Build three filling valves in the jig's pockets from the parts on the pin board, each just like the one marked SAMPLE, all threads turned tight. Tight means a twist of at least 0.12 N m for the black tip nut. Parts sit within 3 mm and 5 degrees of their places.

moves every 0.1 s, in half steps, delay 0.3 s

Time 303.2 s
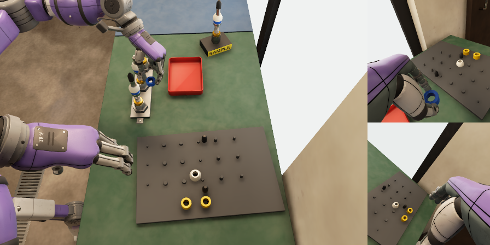C559 R456607294500600500598500518096t515488623i521606624m504606625r487607622e446587221 L468654384489594467406501534013t515472624i515432625m506455564r490458557e378615413

L471494606502482500500e476488504
L470500609500482500500
L473504606500482500500
L473512602500482502500
L475512593502484500500
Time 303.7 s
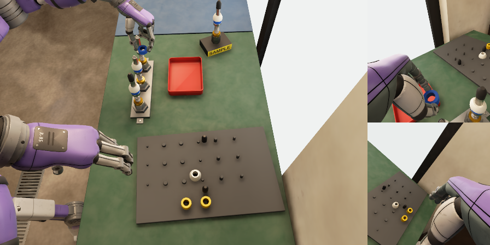C559 R456607294500600500598500518096t515488623i521606624m504606625r487607622e446587221 L461649411494594466401500517013t515472624i515432625m506455564r490458557e370613414

L479508570502488500500
L486504549502490500500
L493502528
L496502515500498502500
L499500506
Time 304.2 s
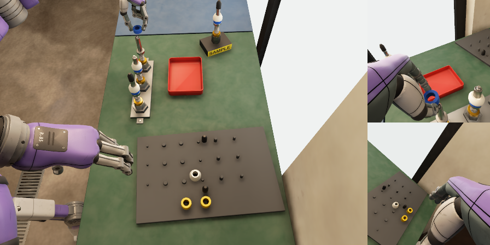C559 R456607295500600500598500518096t515488623i521606624m504606625r487607622e446587221 L454651437500594465400501502013t515472624i515432625m506455564r490458557e371613414

hold
hold
hold
L501500492
L501500484
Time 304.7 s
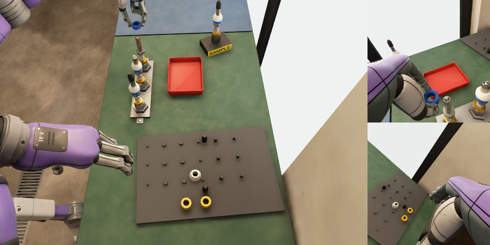C559 R456607294500600500598500518096t515488623i521606624m504606625r487607622e446586221 L453651440500594466400500500013t515472624i515432625m506455564r490458557e372613414

L500502474
L499502470
L499504472
L499504482
L501512492
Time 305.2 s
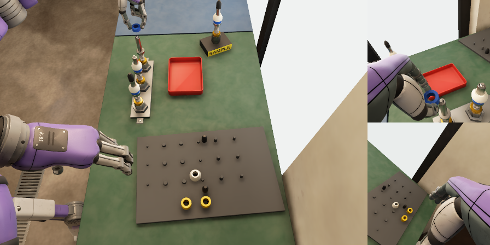C559 R456607294500600500598500518096t515488623i521606624m504606625r487607622e446586221 L453652435500594466400500500013t515472624i515432625m506455564r490458557e368614415

L500518498
L500522500
L500524500
L500532500
L500542500
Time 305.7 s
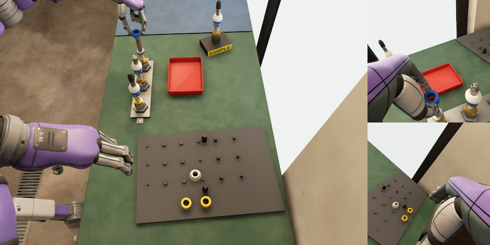C559 R456607294500600500598500518096t515488623i521606624m504606625r487607622e446586221 L453654433500594466400500500013t515472624i515432625m506455564r490458557e366614415

L500552500
L500556500
L500550500
L500534500
hold
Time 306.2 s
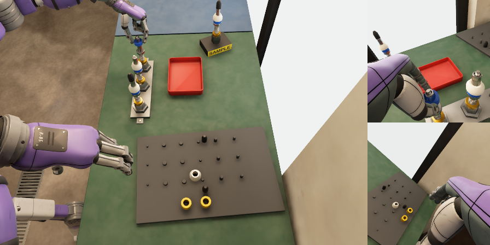C559 R456607294500600500598500518096t515488623i521606624m504606625r487607622e446586221 L453665433499594466400500500013t515472624i515432625m506455564r490458557e366616415

L500504500
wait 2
L500500500500498500500t500497499i501504499
Lt501500500i500501500
Lt500501500i500499500
L500496502t500501500i500498500
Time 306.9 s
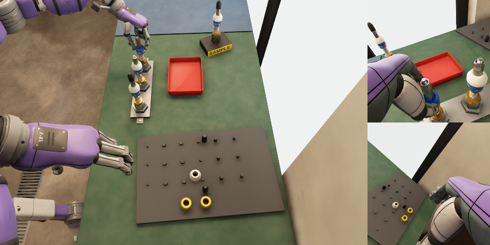C559 R456607294500600500598500518096t515488623i521606624m504606625r487607622e446586221 L453671433500594466400500500013t515472624i515432625m506455564r490458557e367618415

L500478502t500502500i500498500
L500458500t500503500i500497500
L501442494t500509500i500493500m500501504r500501503
L504440485500498500500i500495500m500500506r500501505
L516442461500490500500i500496500m500500506r500502506
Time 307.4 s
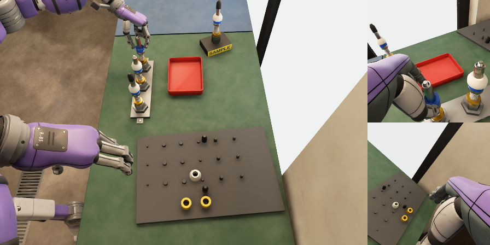C559 R456607295500600500598500518096t515488623i521606624m504606625r487607622e446587221 L453668433500594466400500499017t515474624i515430625m506455564r490458557e366618415

L525450435500482500500i500499500m500500506r500501505
L534460411500476500500r500500504
L538474398500472500500
L541486394498470498500m500500501e500492502
L541496392498470498500m500500501e514492500
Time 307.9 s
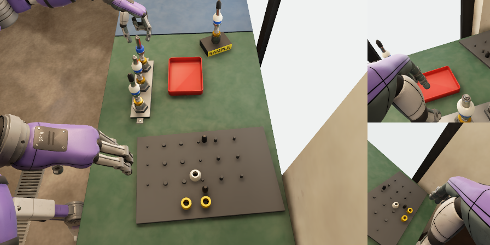C559 R456607295500600500598500518096t515488623i521606624m504606625r487607622e446586221 L457654423503594466400500490028t515483624i515423625m506456572r490460564e362615415

L542506389498470500500e530494499
L540516390500470500500
L541524394500470500500
L540530398498472498500
L540538400498472498500
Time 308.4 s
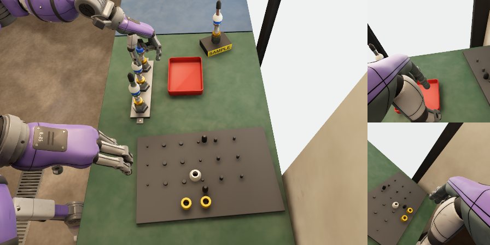C559 R456607294500600500598500518096t515488623i521606624m504606625r487607622e446586221 L468652395512594468407500464028t515483624i515423625m506456574r490459566e364613415

L538542400500472500500
L538548402500472500500
L538552400500472500500e603524452
L536554403500472500500e602526442
L536554403500472500500e600532432
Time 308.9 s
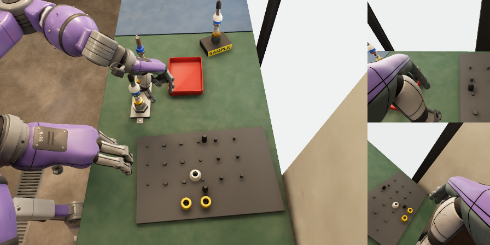C559 R456607295500600500598500518096t515488623i521606624m504606625r487607622e446587221 L479661368520594473418500442028t515483624i515423625m506456574r490459566e383616411

L537556405500474500500e593536423
L537556405500474500500e587538412
L537550405500474498500e579536405
L534546411500476498500e567534405
L525532431500482500500
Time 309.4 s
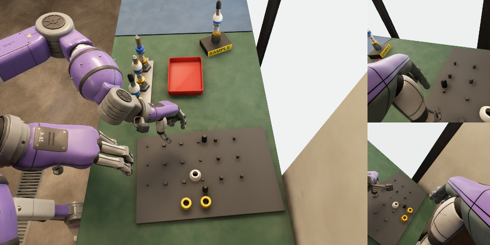C559 R456607294500600500598500518096t515488623i521606624m504606625r487607622e446587221 L489676343526594478435500424028t515483624i515423625m506456574r490459566e409624395

L518520448500486500500
L511510470500492500500
L508504485500496500500
L503500493
hold
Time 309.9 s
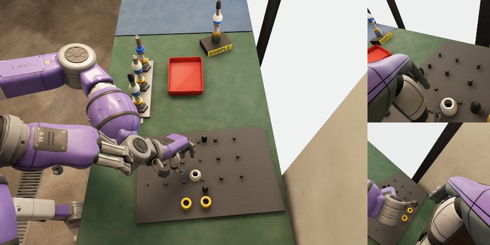C559 R456607294500600500598500518096t515488623i521606624m504606625r487607622e446587221 L496685324529594483449500414028t515483624i515423625m506456574r490459566e425631373

L500500500
hold
L502502500
L511512494
L522524486
L522536486
L516540489
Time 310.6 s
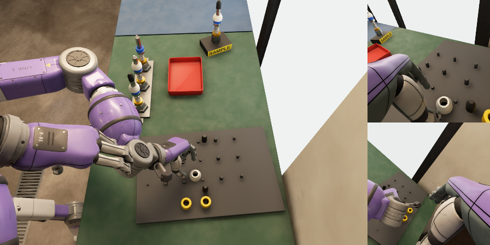C559 R456607294500600500598500518096t515488623i521606624m504606625r487607622e446587221 L497685323530594483450500413028t515483624i515423625m506456574r490459566e427633370

L507536495
L502526500e499506494
L500518500
hold
hold
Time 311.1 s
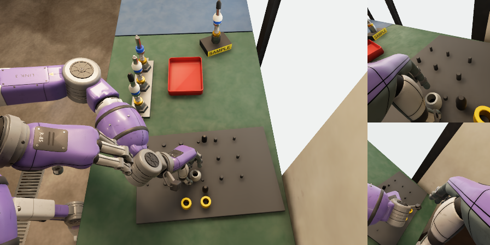C559 R456607294500600500598500518096t515488623i521606624m504606625r487607622e446587221 L501693320529594483450500413028t515483624i515423625m506456574r490459566e428637365

hold
Lt500497500i500503500
Lt500495500i500505500
hold
Lt500495500i500505500
Lt499495500i500505500
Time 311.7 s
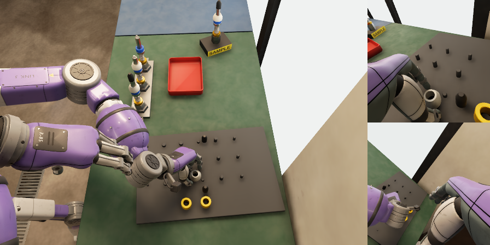C559 R456607294500600500598500518096t515488623i521606624m504606625r487607622e446587221 L501695320529594483450500413027t515482624i515425625m506456574r490459566e428637364

Li500505500
Lt499495500i500505500
Lt499494500i500502500
L500502502t500495499i501503499
Lt500493498i501506498m500500497r500500498
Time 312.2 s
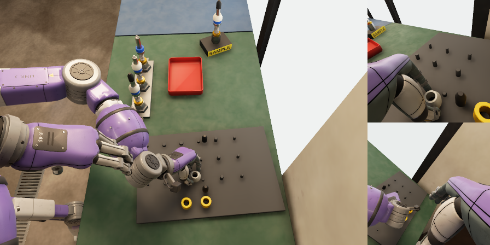C559 R456607294500600500598500518096t515488623i521606624m504606625r487607622e446587221 L501695320529594483450500413020t515479625i515432626m506456574r490459566e428637364

Lr500500497
Lt500492499i500507499m500500497
Li500506499m500500497r500500497
L500498500m500500497r500500497
L500494500m500500497
L500478500t500493499i501505499m500500497r500499498
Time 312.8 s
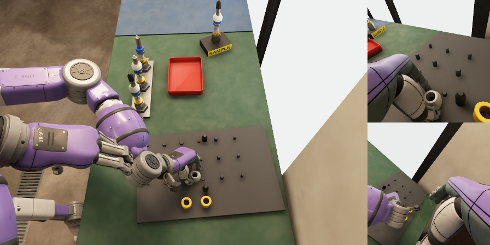C559 R456607294500600500598500518096t515488623i521606624m504606625r487607622e446587221 L501695320529594483450500413019t516478624i515433625m507456571r490459563e428637364

L500462502t500494499m500500499r500499499
L495456509500498500500r500499500
L490460522500494500500r500500501
L477456546500488500500m500500501e489476540
L465450569500482500500e479472556
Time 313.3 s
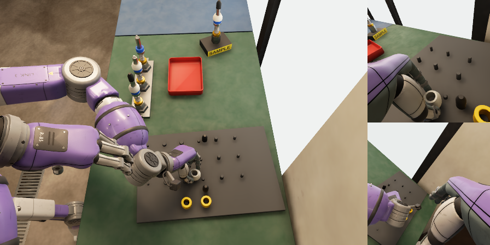C559 R456607294500600500598500518096t515488623i521606624m504606625r487607622e446586221 L501691321530594483450500413018t516477625i515433625m507456567r490459559e428635365

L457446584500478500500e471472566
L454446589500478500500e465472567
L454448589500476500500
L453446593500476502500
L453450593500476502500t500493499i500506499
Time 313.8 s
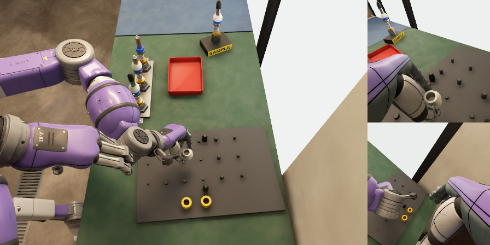C559 R456607294500600500598500518096t515488623i521606624m504606625r487607622e446586221 L494679334532594487461500408018t515477625i515433625m507456568r490459560e423629377

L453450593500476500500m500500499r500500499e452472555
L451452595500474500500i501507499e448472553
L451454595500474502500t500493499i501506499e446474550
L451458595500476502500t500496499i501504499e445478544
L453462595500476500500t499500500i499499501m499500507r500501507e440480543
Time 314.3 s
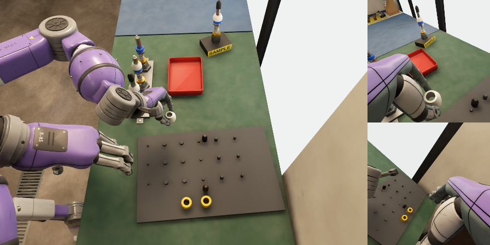C559 R456607294500600500598500518096t515488623i521606624m504606625r487607622e446587221 L482665358534594493481500402015t515475625i515434625m507456568r490459560e412623393

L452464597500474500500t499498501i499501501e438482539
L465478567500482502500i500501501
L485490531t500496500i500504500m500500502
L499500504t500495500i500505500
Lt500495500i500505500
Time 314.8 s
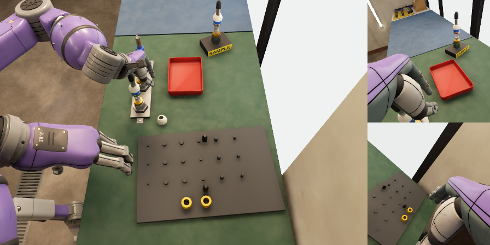C559 R456607294500600500598500518096t515488623i521606624m504606625r487607622e446587221 L469654384535594501504500400007t515469624i515438625m506457572r490460565e396617405

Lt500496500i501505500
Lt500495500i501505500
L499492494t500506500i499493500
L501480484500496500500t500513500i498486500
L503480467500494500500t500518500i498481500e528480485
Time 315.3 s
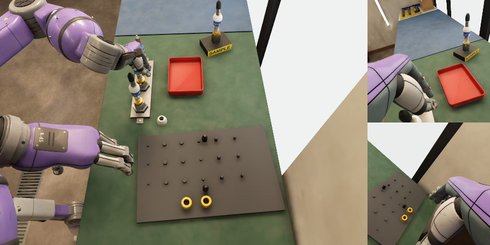C559 R456607294500600500598500518096t515488623i521606624m504606625r487607622e446586221 L467653388534594502507500400000t515463625i516445626m506457574r490460566e394616407

L504496451500492500500t500516500i499483500e539468477
L502522443500490500500e544466472
L503554447500490500500e538478475
L501584459500492500500e534508476
L501602471e525534482
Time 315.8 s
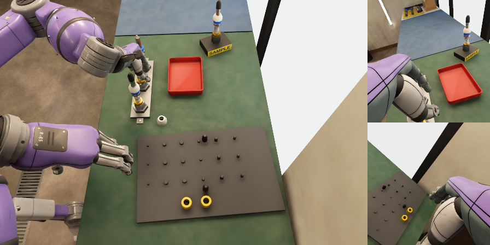C559 R456607294500600500598500518096t515488623i521606624m504606625r487607622e446586221 L467650382534594504511500401021t515478625i515429626m506457574r490460566e398613404

L501612482500498500500e520550484
L500608490e512550488
L499592496e508544488
L500566498498500500500e501536494
L500540500e499528496
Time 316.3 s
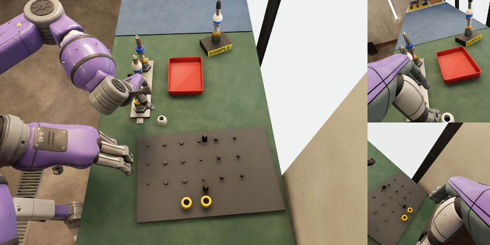C559 R456607294500600500598500518096t515488623i521606624m504606625r487607622e446586221 L468671372534594506517500401028t515483625i515424626m506457574r490460566e407616398

L498524500
L500510500
L500504500
hold
hold
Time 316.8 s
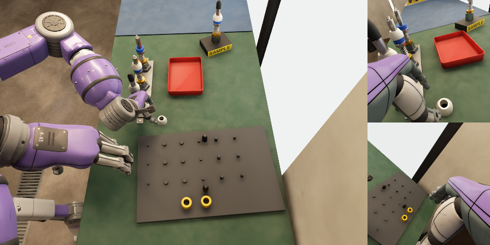C559 R456607294500600500598500518096t515488623i521606624m504606625r487607622e446587221 L467688371534594506517500402028t515483625i515424626m506457574r490460566e408625396

L512512500
L525526502
L526536500
L520540501
L508536501
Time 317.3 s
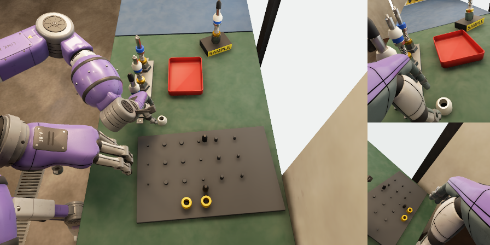C559 R456607294500600500598500518096t515488623i521606624m504606625r487607622e446586221 L468689371534594506517500402028t515483625i515424626m506457574r490460566e408625396

L502526500
L500514500
L500506500
hold
hold
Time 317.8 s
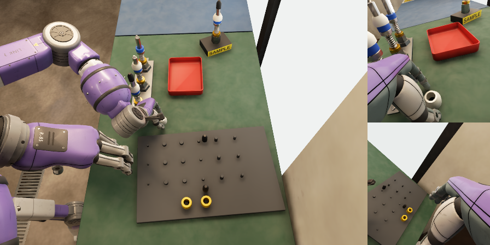C559 R456607294500600500598500518096t515488623i521606624m504606625r487607622e446586221 L472698372534594506517500402028t515483625i515424626m506457574r490460566e410630393

Lt500493500i500506500
hold
Lt500493500i500507500
Lt500495500i500507500
Lt500495500i500507500
Lt500498499i500505499
Lt500494499i501508498m500500498r500500498
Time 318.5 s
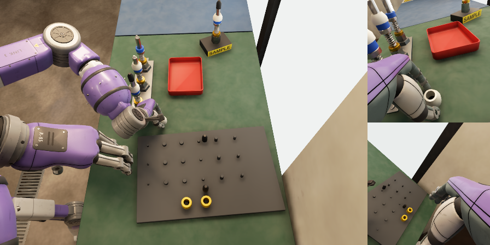C559 R456607294500600500598500518096t515488623i521606624m504606625r487607622e446586221 L472698371534594506517500402020t515477625i515428626m506457574r490460566e410630393

L500502500500500500500m500500497r500500497
Lt501492498i501508498m500500497
L500502500m500500497r500500497
L500500500t500494499i500507499m500500497r500500497
L500498500i500506499
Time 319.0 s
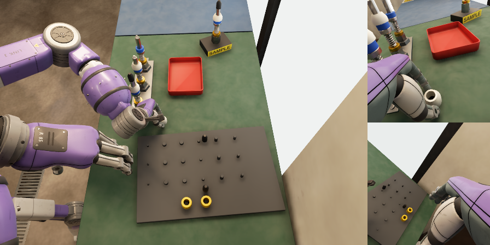C559 R456607294500600500598500518096t515488623i521606624m504606625r487607622e446586221 L472698372534594506517500402018t515476625i515431626m506457572r490459564e410630393

L500484500r500499498
L500466500e501478506
L500440500e499466508
L500414502e496458513
L499394504e492452515
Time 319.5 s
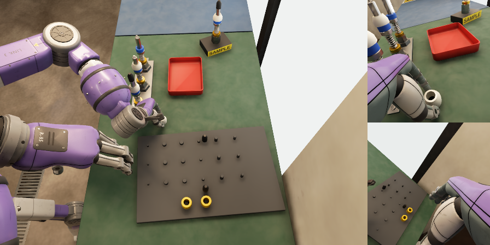C559 R456607294500600500598500518096t515488623i521606624m504606625r487607622e446586221 L472696372534594506517500402018t515476625i515431626m506457568r490459560e410630393

L497390507e491450516
L494390515500498500500e485450517
L490388524500496500500e481448517
L484400535500494502500e471452523
L476410551500492502500e464442524
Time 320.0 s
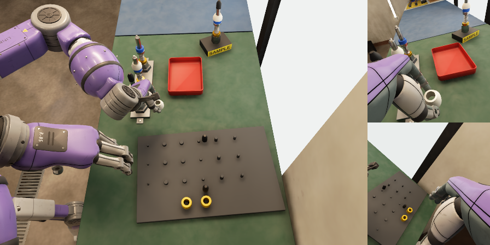C559 R456607294500600500598500518096t515488623i521606624m504606625r487607622e446586221 L472672373534594506517500402018t515476625i515431626m506457568r490458560e409619396

L469430568500490500500e446440531
L461450584500488500500e435458535
L457474594500488500500e431488536
L454492601500488500500e425508537
L454506601500486502500e426514533
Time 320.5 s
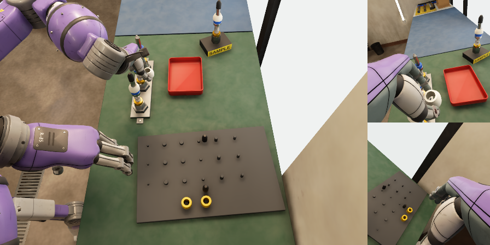C559 R456607294500600500598500518096t515488623i521606624m504606625r487607622e446586221 L465648388533594508525500403018t515476625i515431626m506457568r490458560e396603405

L453512603502486500500e431514526
L456518599502486500500
L457522594500488500500
L465518579500490500500
L473512557502492500500
